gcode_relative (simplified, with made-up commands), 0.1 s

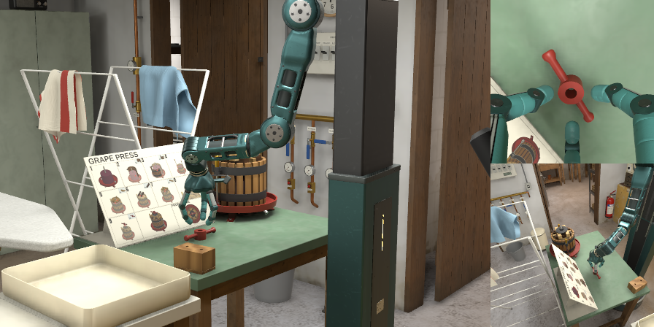R 416 53 66, 0 0 -100, -41 91 0, 50, tips 0 -33 152, 29 17 152, -29 16 152. Base. Camera -900 1703 621, 56 -81 -18, -82 -57 0

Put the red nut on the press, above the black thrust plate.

G91 G1 X0.0 Y0.0 Z0.0 A0.0 B0.0 C0.0 S50.0
